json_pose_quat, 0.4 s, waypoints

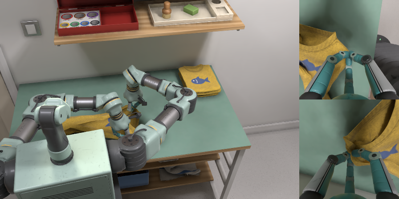R 522 -323 852, 10 -1 -99, 9 100 0, 0, tips 0 -2 147, 12 9 142, -4 7 148. L 349 -249 851, -2 -22 -98, -91 -40 11, 0, tips 0 5 148, 4 -4 148, -10 -7 147. Base. Camera -563 -117 1993, 69 -19 -70, -25 -97 1
{"right": {"position": [0.522, -0.323, 0.852], "rotation": [0.052, 0.044, 0.998, -0.002], "gripper": 0.000, "thumb": [0.000, -0.002, 0.147], "index": [0.012, 0.009, 0.142], "middle": [-0.004, 0.007, 0.148]}, "left": {"position": [0.349, -0.249, 0.851], "rotation": [0.098, 0.836, -0.537, 0.053], "gripper": 0.000, "thumb": [0.000, 0.005, 0.148], "index": [0.004, -0.004, 0.148], "middle": [-0.010, -0.007, 0.147]}, "base": [0.000, 0.000, 0.000]}

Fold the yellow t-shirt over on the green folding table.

{"right": {"position": [0.520, -0.304, 0.887], "rotation": [0.088, 0.044, 0.995, -0.005], "gripper": 0.028, "thumb": [0.000, 0.025, 0.128], "index": [-0.008, -0.004, 0.128], "middle": [0.027, -0.016, 0.118]}, "left": {"position": [0.344, -0.246, 0.886], "rotation": [0.121, 0.833, -0.536, 0.064], "gripper": 0.038, "thumb": [0.000, -0.024, 0.127], "index": [-0.027, 0.016, 0.117], "middle": [0.022, 0.013, 0.120]}}
